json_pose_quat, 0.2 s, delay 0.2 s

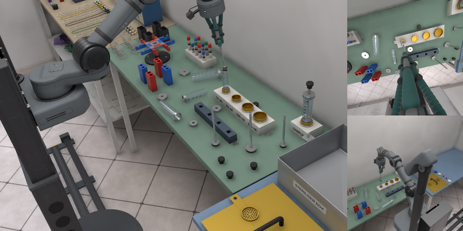R 727 -43 294, 15 -1 -99, 48 -87 8, 6. Base. Camera -52 -1293 1069, 31 73 -60, 87 -48 -13
{"arm": {"position": [0.727, -0.043, 0.294], "rotation": [0.022, 0.965, 0.252, 0.070], "gripper": 0.006}, "base": [0.000, 0.000, 0.000]}

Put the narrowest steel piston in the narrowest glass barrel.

{"arm": {"position": [0.725, -0.043, 0.284], "rotation": [0.025, 0.965, 0.252, 0.068], "gripper": 0.000}}
